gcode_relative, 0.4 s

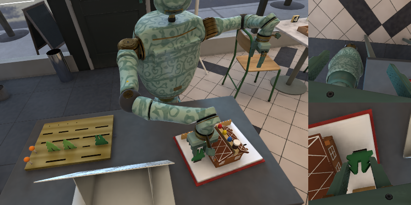R 578 -158 91, 0 0 -100, -16 -99 0, 39. L 298 433 200, 0 0 -100, 88 -48 0, 110. Base. Camera 869 -467 763, -67 28 -69, 45 89 -7

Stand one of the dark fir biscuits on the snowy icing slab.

T1 G91 G1 X-1.2 Y-0.7 Z-4.2 A0.0 B0.0 C0.0 S36.8
